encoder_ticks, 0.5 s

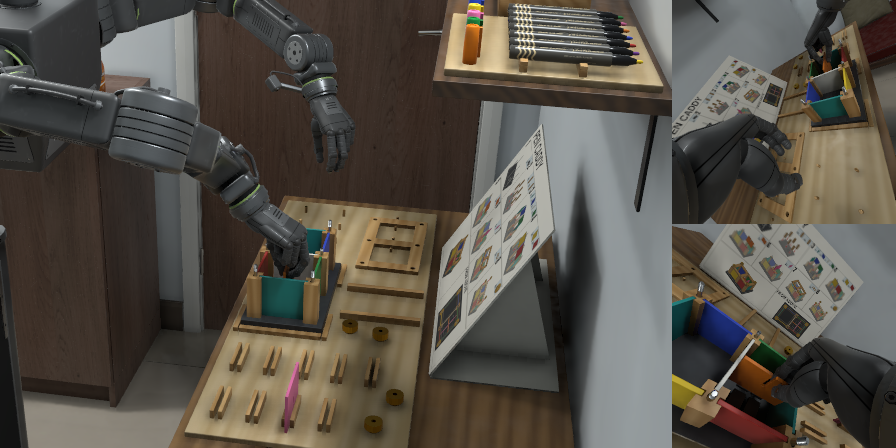R joints 96 25 -123 117 39 -71 117, 487 -59 96, 5 3 -100, 99 -11 5, 0, tips 12 32 105, 21 44 106, 5 46 105, -8 36 48, -18 35 43. L joints 99 66 -113 108 98 -39 -15, 503 235 161, 0 0 -100, -63 77 0, 32, tips 13 -17 104, 20 -61 105, 5 -62 106, -9 -34 55, -18 -32 50. Torso joints 789. Base. Camera 726 -1442 868, -11 89 -44, 99 14 4
3145,2337,650,3375,2489,1239,3379,0,12,32,105,21,44,106,5,46,105,-8,36,48,-18,35,43,3179,2804,767,3280,3164,1602,1883,32,13,-17,104,20,-61,105,5,-62,106,-9,-34,55,-18,-32,50,789,0,0,2048

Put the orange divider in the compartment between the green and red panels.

3123,2330,644,3360,2469,1242,3385,0,13,40,102,18,38,104,4,42,103,-8,36,48,-18,35,43,3179,2804,767,3280,3164,1602,1883,32,12,-16,104,20,-61,105,5,-62,106,-9,-34,55,-18,-33,49,789,0,0,2048
